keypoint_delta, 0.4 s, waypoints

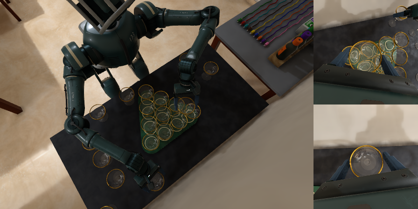R 0 941 -69, 41 82 -40, -68 -1 -73, 98. L 149 819 279, 7 82 -57, -99 -1 -12, 87. Base. Camera 1044, 1 94 33, 100 -1 0

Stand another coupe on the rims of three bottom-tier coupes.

R500500500489500489511501513 L500502500488501499512500502 B500500500
